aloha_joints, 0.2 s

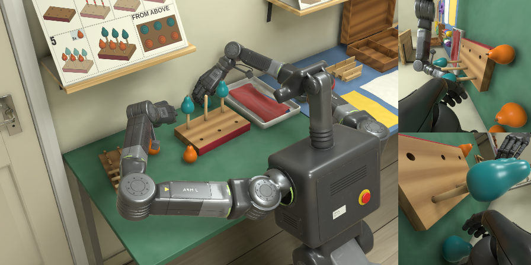R joints 109 9 -82 31 119 -75 -97, 735 -46 49, 37 9 -92, -31 95 -3, 66, tips 15 6 125, 21 88 126, 4 87 125, -13 88 122, -27 88 110. L joints -48 113 76 102 121 -47 -84, 599 250 130, 68 -5 -73, 11 99 3, 59, tips 15 -10 124, 21 -84 125, 4 -84 125, -13 -84 121, -27 -87 109. Torso joints 110. Base. Camera -518 825 1083, 65 -43 -62, -55 -83 0
[-0.844, 1.979, 1.332, 1.780, 2.117, -0.821, -1.460, 0.62, 0.015, -0.010, 0.124, 0.021, -0.084, 0.125, 0.004, -0.084, 0.125, -0.013, -0.084, 0.121, -0.027, -0.087, 0.109, 1.908, 0.152, -1.423, 0.534, 2.078, -1.311, -1.689, 0.69, 0.015, 0.006, 0.125, 0.021, 0.088, 0.126, 0.004, 0.087, 0.125, -0.013, 0.088, 0.122, -0.027, 0.088, 0.110, 0.110, 0.000, 0.000, 0.000]

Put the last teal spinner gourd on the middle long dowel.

[-0.844, 1.979, 1.332, 1.780, 2.117, -0.821, -1.461, 0.62, 0.015, -0.009, 0.124, 0.021, -0.084, 0.125, 0.004, -0.083, 0.125, -0.013, -0.083, 0.122, -0.027, -0.087, 0.109, 1.893, 0.161, -1.451, 0.544, 2.101, -1.285, -1.705, 0.69, 0.015, 0.006, 0.125, 0.021, 0.088, 0.126, 0.004, 0.087, 0.125, -0.013, 0.088, 0.122, -0.028, 0.090, 0.109, 0.110, 0.000, 0.000, 0.000]
